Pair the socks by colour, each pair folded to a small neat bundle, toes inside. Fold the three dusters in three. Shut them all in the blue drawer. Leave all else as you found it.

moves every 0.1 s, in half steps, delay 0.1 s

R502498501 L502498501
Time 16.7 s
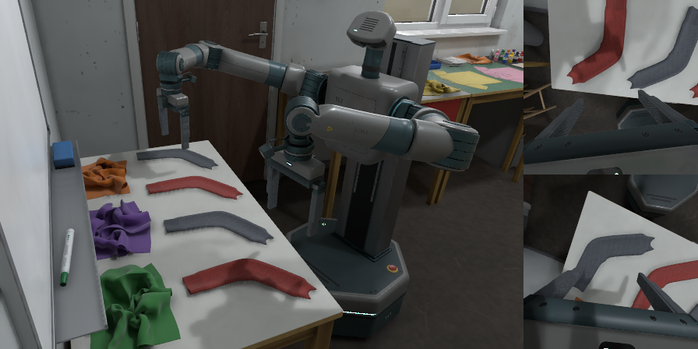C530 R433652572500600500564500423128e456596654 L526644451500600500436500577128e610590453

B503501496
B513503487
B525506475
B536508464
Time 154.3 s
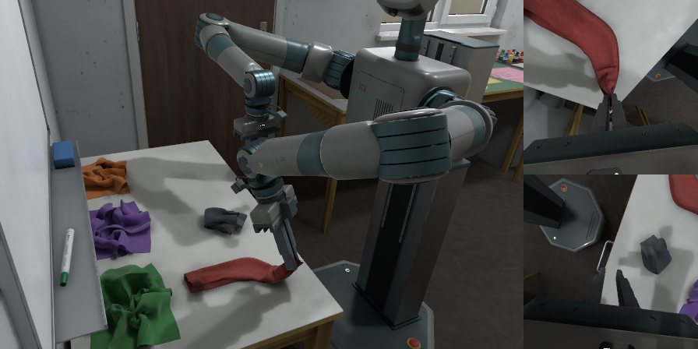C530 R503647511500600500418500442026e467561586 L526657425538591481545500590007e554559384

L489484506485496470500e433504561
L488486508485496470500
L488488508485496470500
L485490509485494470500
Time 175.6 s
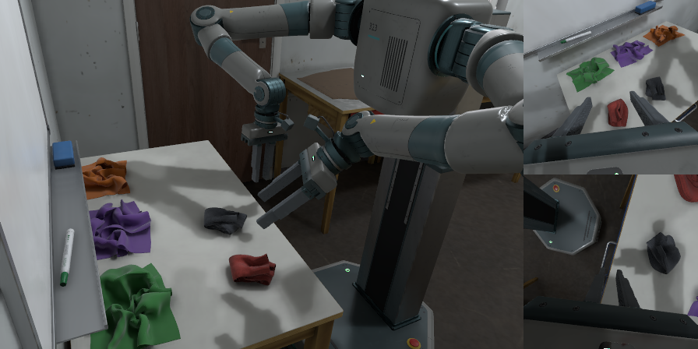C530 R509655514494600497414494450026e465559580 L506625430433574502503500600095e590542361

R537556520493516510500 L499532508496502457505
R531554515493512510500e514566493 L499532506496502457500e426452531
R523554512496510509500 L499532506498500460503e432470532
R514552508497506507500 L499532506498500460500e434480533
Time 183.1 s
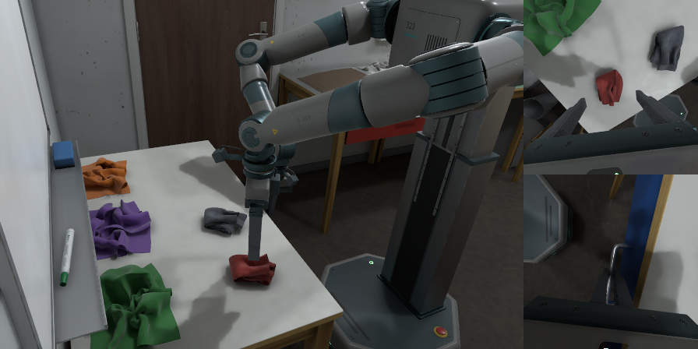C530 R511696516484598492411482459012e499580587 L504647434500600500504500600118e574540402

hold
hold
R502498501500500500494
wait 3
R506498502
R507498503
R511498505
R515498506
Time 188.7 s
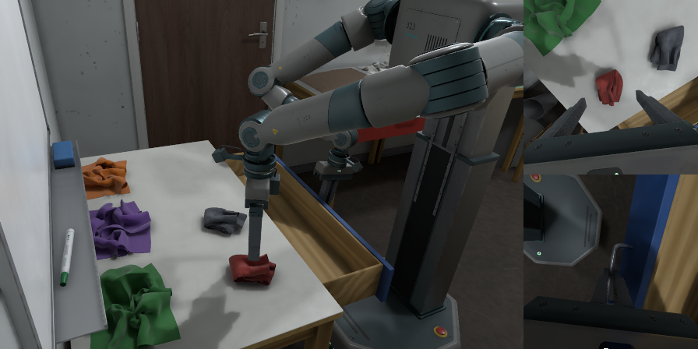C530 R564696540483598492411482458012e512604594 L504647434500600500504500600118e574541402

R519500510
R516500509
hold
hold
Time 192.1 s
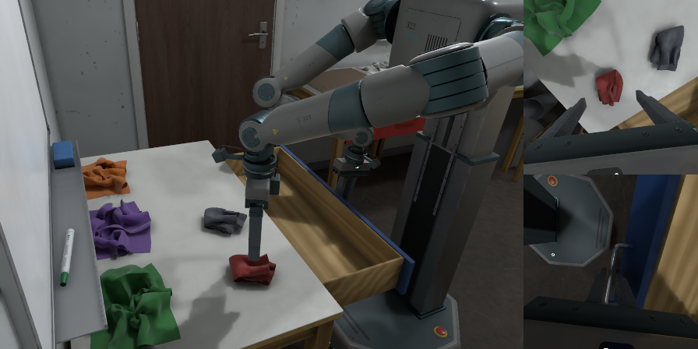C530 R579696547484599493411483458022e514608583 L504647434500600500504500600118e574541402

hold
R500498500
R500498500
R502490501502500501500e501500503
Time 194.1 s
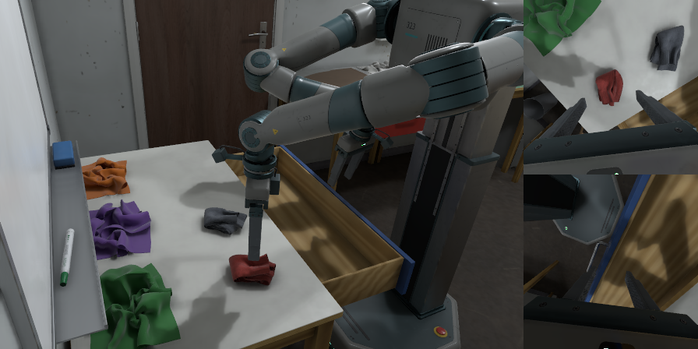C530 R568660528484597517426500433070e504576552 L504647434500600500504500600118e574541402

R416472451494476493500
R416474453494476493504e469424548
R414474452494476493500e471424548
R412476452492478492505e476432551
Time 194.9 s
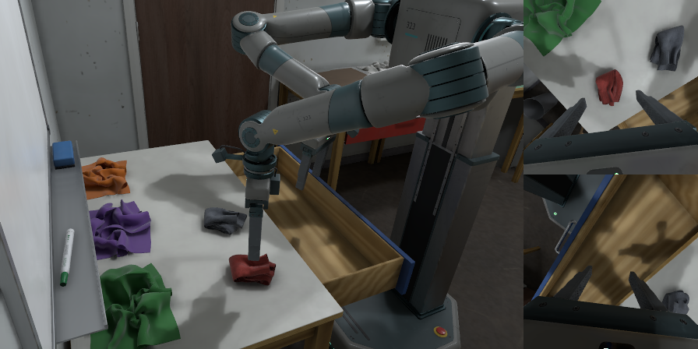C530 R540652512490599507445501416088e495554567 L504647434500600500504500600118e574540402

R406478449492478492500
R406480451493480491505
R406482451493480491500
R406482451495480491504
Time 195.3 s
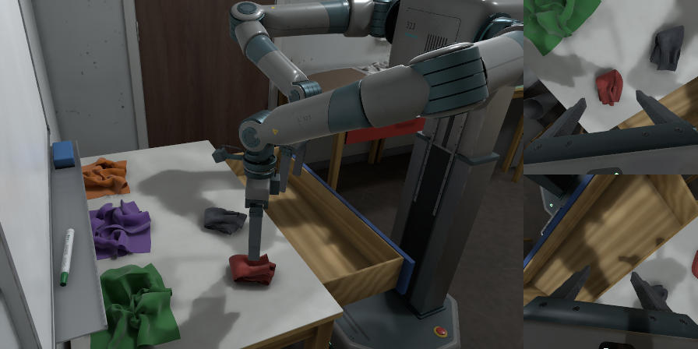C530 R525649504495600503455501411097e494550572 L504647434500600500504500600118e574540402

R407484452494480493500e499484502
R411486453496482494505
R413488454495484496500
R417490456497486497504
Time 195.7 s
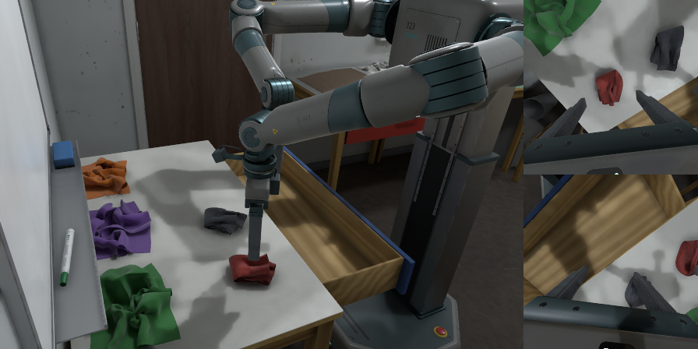C530 R510647496499600501465501406106e494547572 L504647434500600500504500600118e574540402

R420492457496486498500
R422496458498486499500
R422498458498488499500
R425500457500490500508
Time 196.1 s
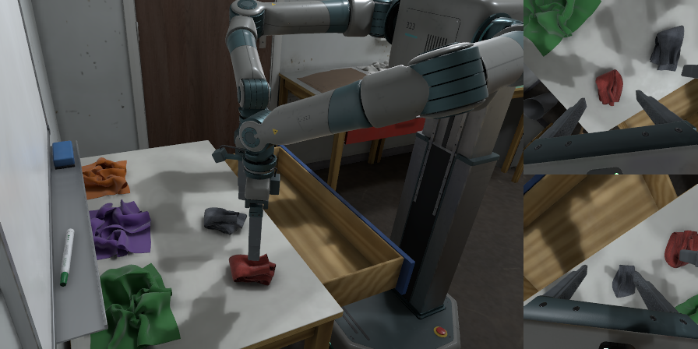C530 R497647489500600500472500404110e494548569 L504646434500600500504500600118e574540402

R427502458499490502500
R435504464499490502500
R446504468
R461502479499496502500
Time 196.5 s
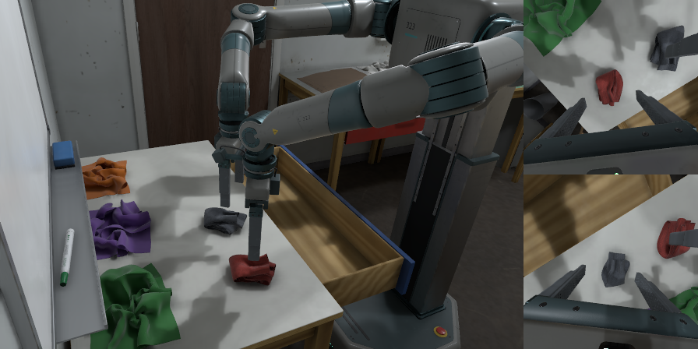C530 R486648483501600500477500403118e496551563 L504647434500600500504500600118e574540402

R478500486
R491498496499498502500
R498498499
hold
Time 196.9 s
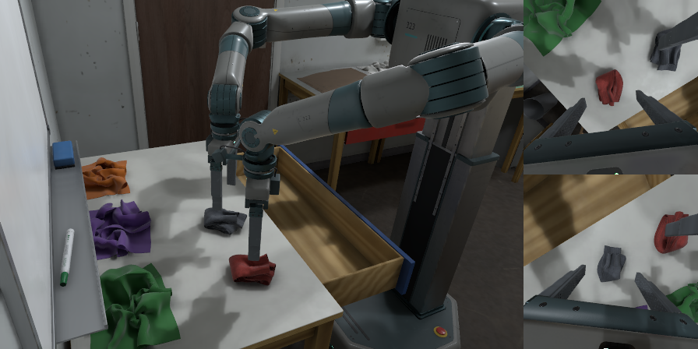C530 R483648481500600500478500402118e496552561 L504647434500600500504500600118e574540402

hold
R501512503500500500497 L502512501500500500497
R501526503500500500497 L502528501
R501544503 L502548501
R500556500 L502560501
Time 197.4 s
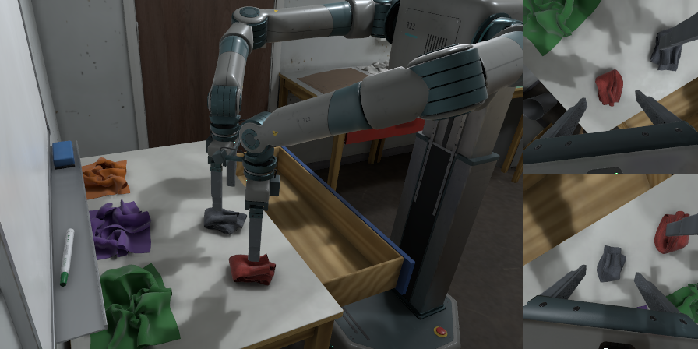C530 R483650481500600500478500402115e497554560 L504649434500600500504500600115e573543403

R500566500500498500500 L501570498
R502572501 L503576499e486556518
R502572501 L503576499e488554519
R501568503499498502500 L503572499e487550521
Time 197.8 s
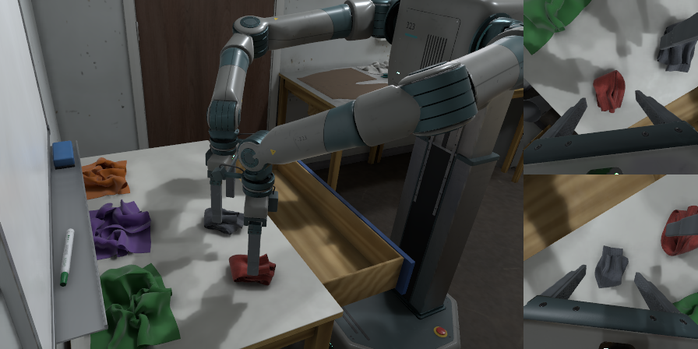C530 R483661481501600500479500402115e498561558 L504660433500600500504500600115e572551405

R501556503 L502560501
R501544503 L500546500
R502526501 L502528501
R502514501
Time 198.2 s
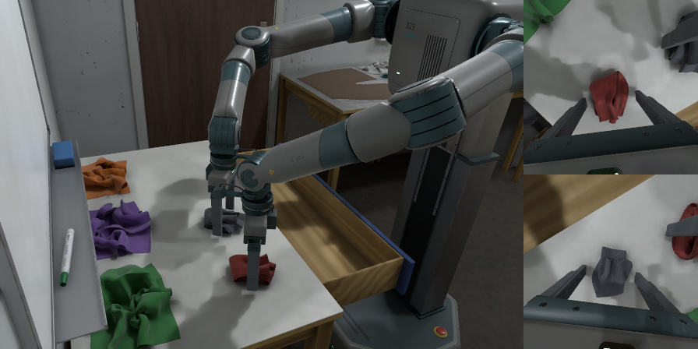C530 R483670481500600500480500402115e500566557 L504670433500600500505500600115e571556407

hold
hold
hold
R501498503500500500497 L501498503500500500497
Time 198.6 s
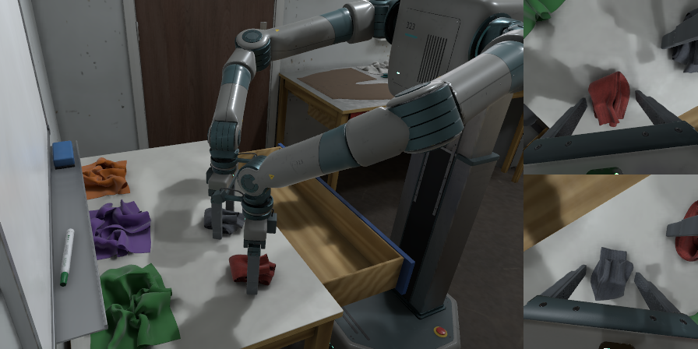C530 R483671481500600500480500402115e500567556 L504671433500600500504500600115e571557407

R501496503500500500496 L501498503500500500496
hold
R502496501500500500497 L502498501500500500497
R502498501
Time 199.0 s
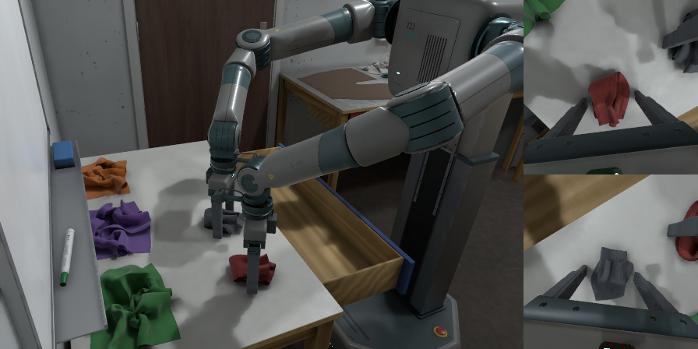C530 R483671481500600500480500402108e500567556 L504671433500600500504500600108e571557407

R502498501500500500497 L502498501500500500497
hold
L502498501500500500497
R501498503500500500497
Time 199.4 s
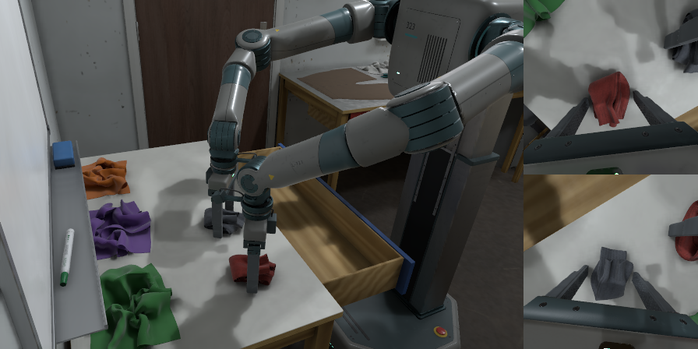C530 R483671481500600500480500402105e500567556 L504671433500600500504500600102e571557407

L504498502500500500497
R501498503500500500497
L501496503500500500497
R504498502500500500497 L501496503
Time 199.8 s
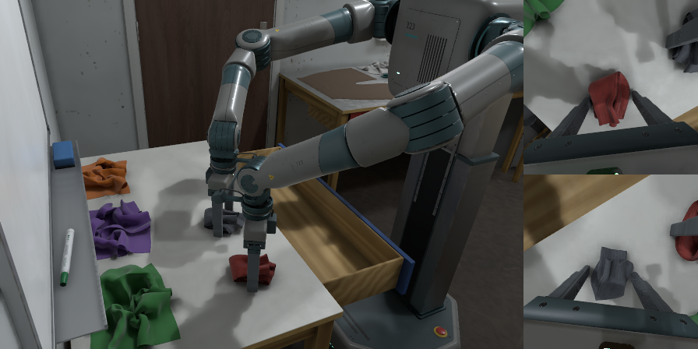C530 R483671481500600500480500402099e500567556 L504672433500600500504500600096e571557407

L501496503500500500497
R504498502500500500497 L502498501
L502498501500500500497
R502498501499500502497
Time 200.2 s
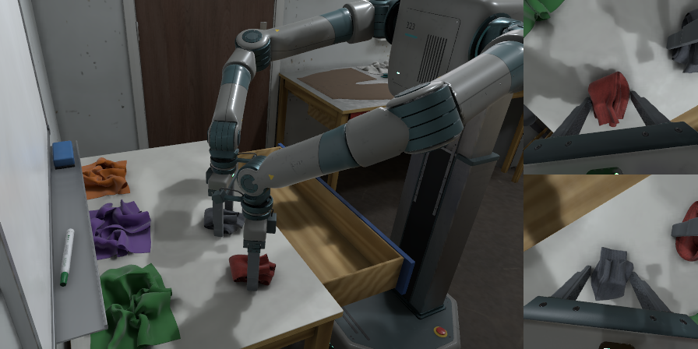C530 R483671481500600500480500402093e500567556 L504671433500600500504500600090e571557407

L502498501499500502497
R501498503500500500497
R501496503500500500500 L502498501500500500497
R501496503500500500497 L502498501500500500500
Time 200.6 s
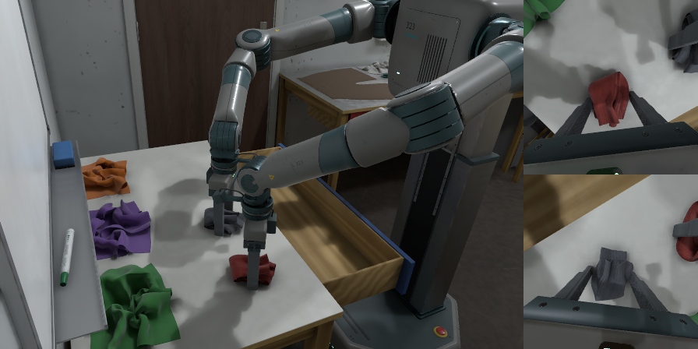C530 R483671481500600500480500402087e500567556 L504671433500600500505500600084e571557407

L501498503500500500497
R502498501500500500497
L503498503500500500497
R502498501500500500497
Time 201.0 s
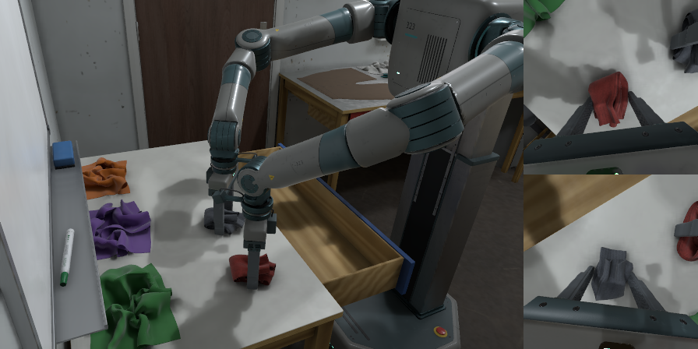C530 R483671481500600500480500402081e500567556 L504672433500600500505500600078e571557407

L502496501
R501498503500500500497 L502496501500500500497
hold
R501498503500500500497 L502498501500500500497
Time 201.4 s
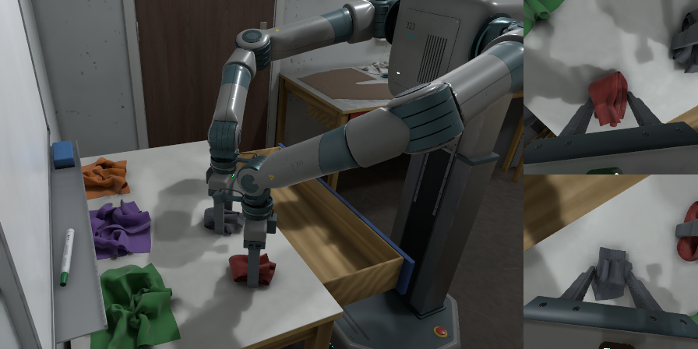C530 R483671481500600500480500402075e500567556 L504671433500600500505500600075e571557407

hold
R502498501500500500497 L502498501500500500497
hold
R502498501500500500497 L502498501500500500497
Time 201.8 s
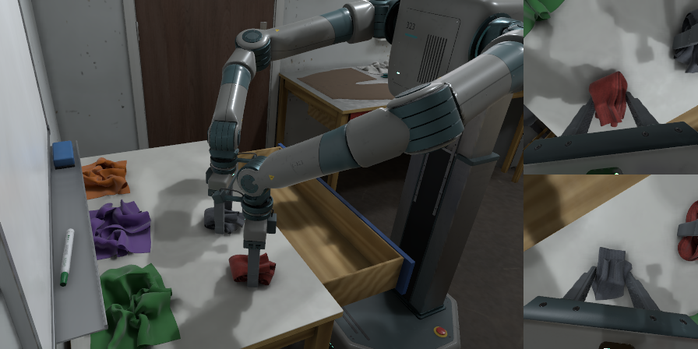C530 R483671481500600500480500402069e500567556 L504671433500600500505500600069e571557407

hold
R502498501499500502497 L502498501500500500497
hold
R501498503500500500497 L502498501499500502497
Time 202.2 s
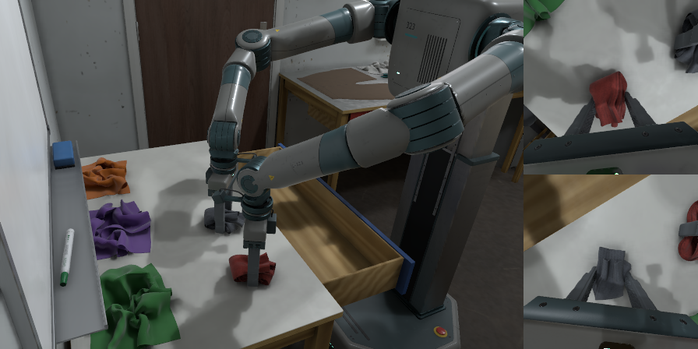C530 R483671481500600500480500402063e500567556 L504671433500600500505500600063e571557407

hold
R501498503500500500497 L504498502500500500497
R504498502 L503496503500500500500
R504498502500500500497 L501496503500500500497
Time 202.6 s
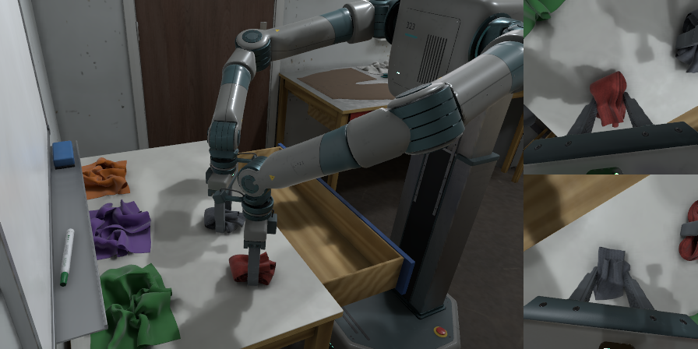C530 R483671481500600500480500402057e500567556 L504671433500600500505500600057e571557406

hold
L502498501
hold
hold
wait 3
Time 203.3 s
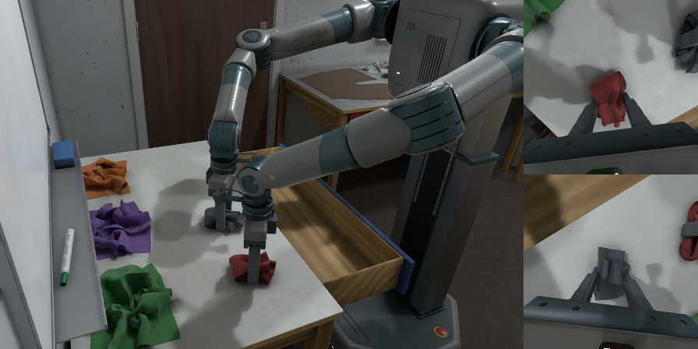C530 R483671481500600500480500402054e500567556 L504671433500600500505500600055e571557406

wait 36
R502498501499500502497 L501498503500500500497
R502498501499500502496 L501498503500500500496
hold
R501496503500500500497 L502498501500500500497
hold
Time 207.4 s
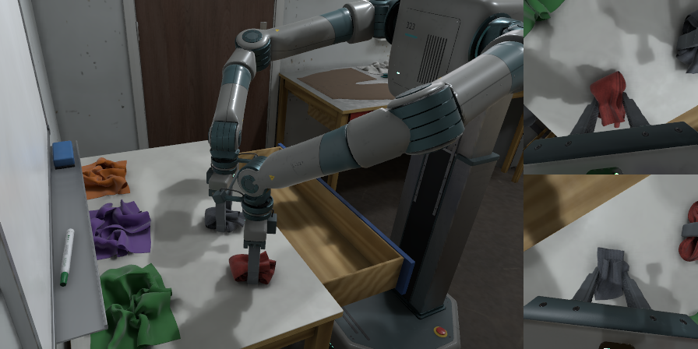C530 R483671481499600500480500402047e500567556 L504671433500600500505500600048e571557406

R501498503498500499497 L502498501500500500497
hold
R502498501500500500497 L502496501498500499497
R502498501
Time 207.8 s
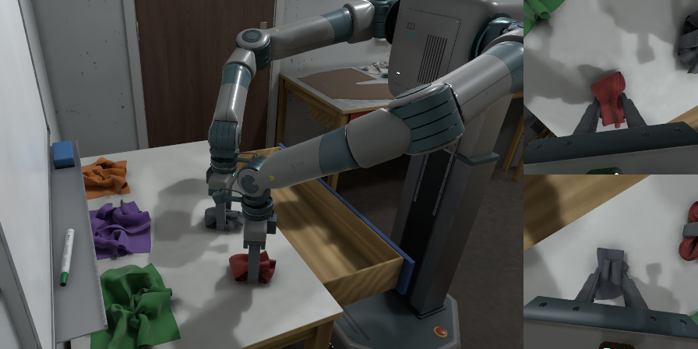C530 R483671481500600500480500402041e500567557 L504672433500600500505500600042e571558406

hold
hold
hold
R503488503 L505490504
R506478507 L507480505
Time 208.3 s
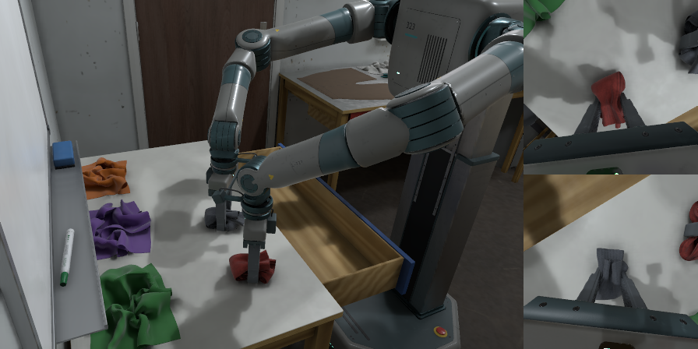C530 R483671481500600500480500402041e500567556 L504671433500600500505500600042e571557407

R506466511e492476508 L508468506
R508462512 L511460505
R508462512 L511460505
R507466509 L509466504
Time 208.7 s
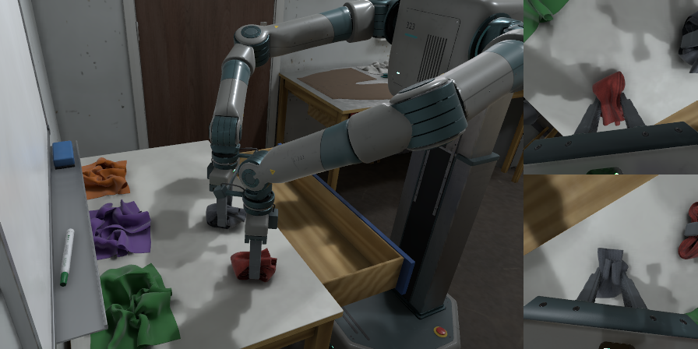C530 R483667482499600500480500402041e498562559 L505667434500600500505500600042e572553405

R505478509 L507478505
R502486505
hold
R502496501 L502496501
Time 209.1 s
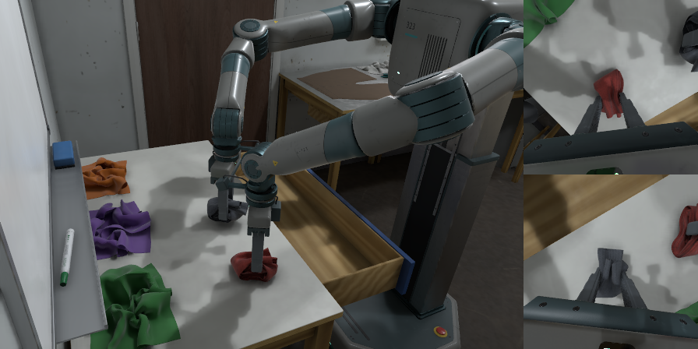C530 R484664483500600500480500402041e498560560 L506664434500600500505500600042e573552404

hold
hold
hold
R502510501 L500498500500500500509
R500520500 L498500499500500500518
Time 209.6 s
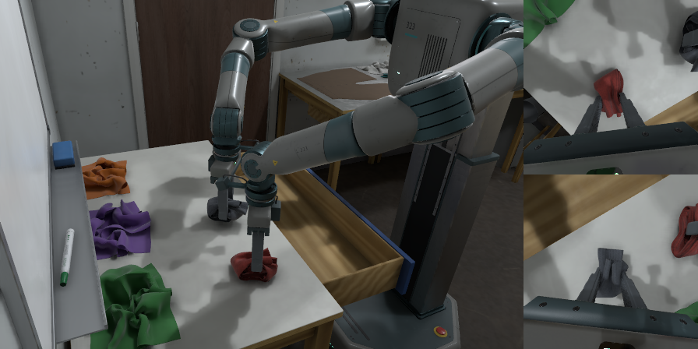C530 R484664483500600500480500402041e498561560 L506663434500600500505500600051e573552404

R501530498
R499530497500500500519 L496502498500500500516
R500522500 L498502499
R500512500500500500535 L500502500499500502516
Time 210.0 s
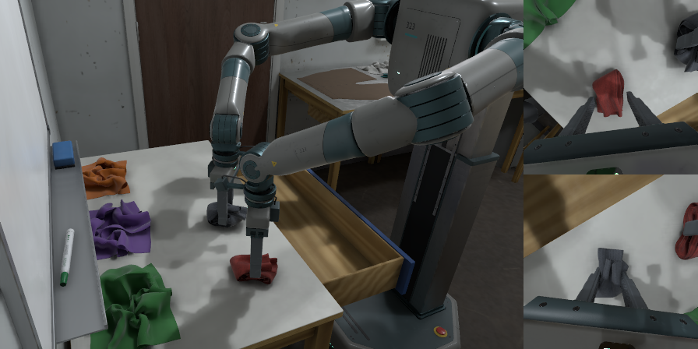C530 R484668483500600500480500402060e499564558 L505664433501600500505500600076e572552404

L501502503
R502500501500500500518 L501504503500500500516
L502504501500500500500
L502506501
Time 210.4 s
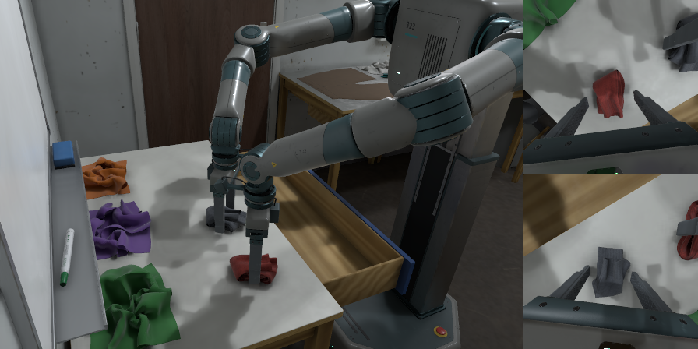C530 R484669483500600500480500402096e499564558 L505665433500600500505500600108e572553405

R501500503 L501510503
R501504503 L503516503e491512511
R501506503 L503522503
R501508503 L502526501
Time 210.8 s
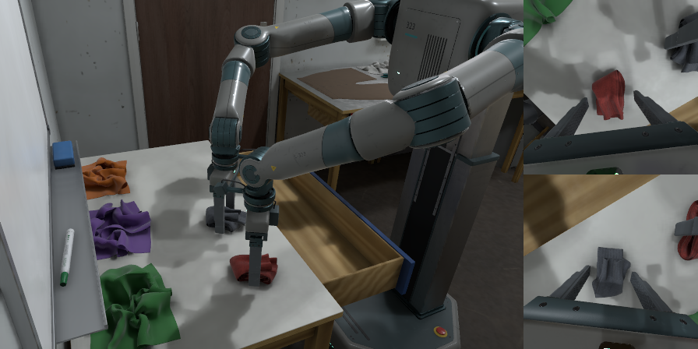C530 R484670483500600500480500402096e499565558 L505667434500600500505500600108e572554405

R502508501 L502524501
R504508502 L502520501
L502512501
hold
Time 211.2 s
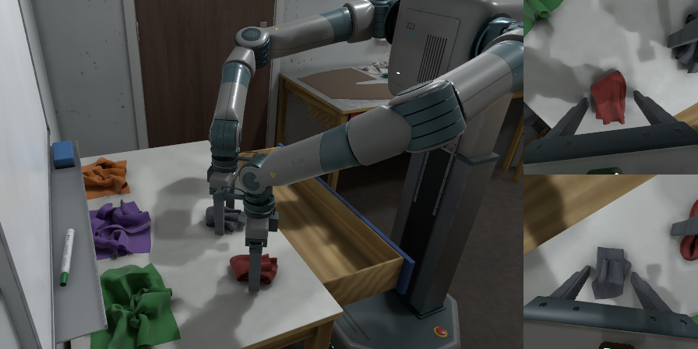C530 R484671483500600500480501402096e499566558 L505671433500600500505500600108e571557406

hold
hold
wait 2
R502498501499500502497 L502498501500500500497
R502498501499500502496 L501498503500500500496
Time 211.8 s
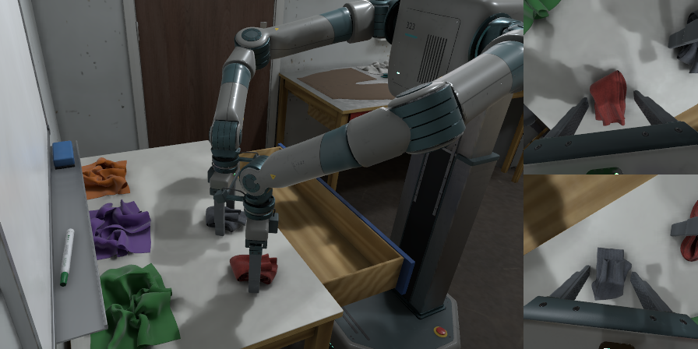C530 R484672483500600500480500402096e499566558 L505671433500600500505500600106e571557406

hold
R501498503500500500497 L501498503500500500497
L502498501
R501498503498500499497 L502498501500500500497
